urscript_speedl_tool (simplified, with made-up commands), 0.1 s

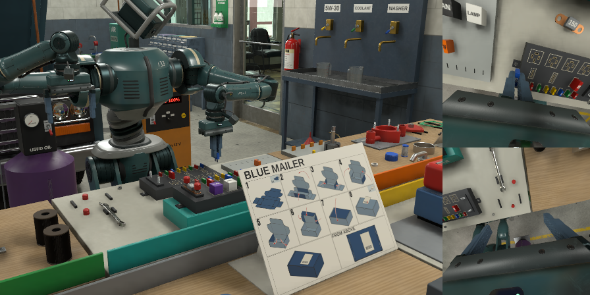R -431 306 1320, 0 100 -1, -84 0 -54, 110. L -19 489 1540, 1 100 0, -84 1 -54, 8. Base. Camera 1431, 0 29 96, 100 0 0

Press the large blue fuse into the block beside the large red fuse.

right: speedl(in_tool([0.000, 0.000, 0.000, 0.00, 0.00, 0.00]), a=5)
right: rq_move(0)
left: speedl(in_tool([-0.014, 0.226, 0.022, 0.00, 0.00, 0.00]), a=5)
left: rq_move(255)
set_base([0.000, 0.000, 0.00])
